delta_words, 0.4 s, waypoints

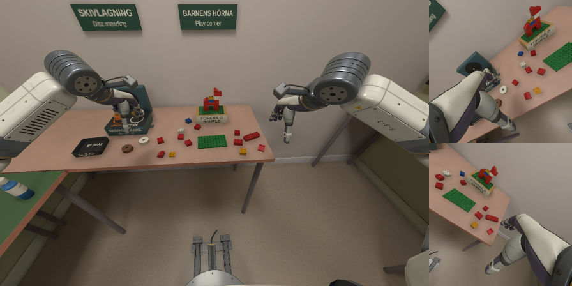R 219 296 386, 0 100 0, -7 0 100, 96, tips 15 -12 123, 21 106 124, 4 106 125, -13 107 122, -28 104 102. L -295 300 433, 0 100 0, 7 0 -100, 96, tips 15 12 123, 23 -106 124, 6 -106 125, -10 -39 71, -22 -38 64. Base. Head -4 43. Camera 548, 0 69 73, 100 0 0

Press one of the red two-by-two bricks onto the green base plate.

R right 0 L right 0t500500500i499500500m500500500r500499495l501500497 B505500481
